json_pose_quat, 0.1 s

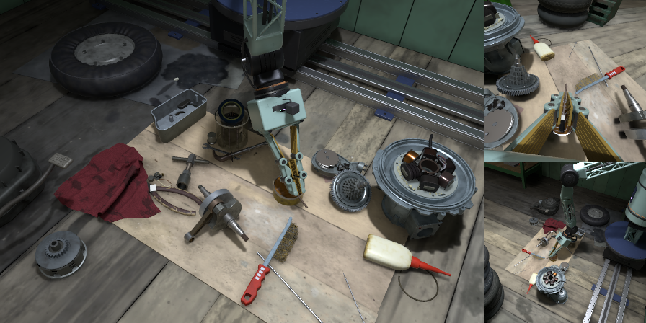R 627 417 74, 33 54 -77, 85 -53 0, 7. Camera 1244 644 880, -56 -36 -74, -54 84 1
{"arm": {"position": [0.627, 0.417, 0.074], "rotation": [0.165, -0.823, -0.457, -0.294], "gripper": 0.007}}

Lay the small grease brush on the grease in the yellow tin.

{"arm": {"position": [0.627, 0.417, 0.068], "rotation": [0.165, -0.823, -0.457, -0.295], "gripper": 0.000}}
